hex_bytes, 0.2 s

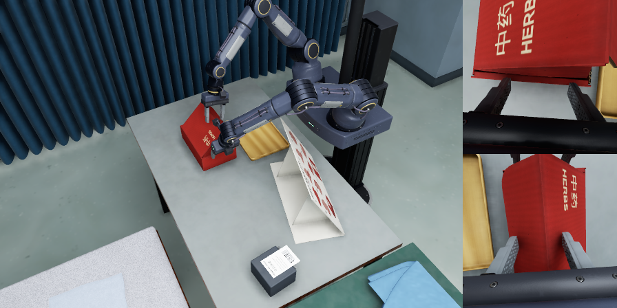R -142 1184 1369, -10 96 -28, -87 -22 -44, 60. L -112 1267 1239, -20 90 39, 89 0 45, 79. Base. Camera 2132, -4 72 69, 100 6 0

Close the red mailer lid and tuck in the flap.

7D47E78C876B8037E1744800800800800800800467800800800
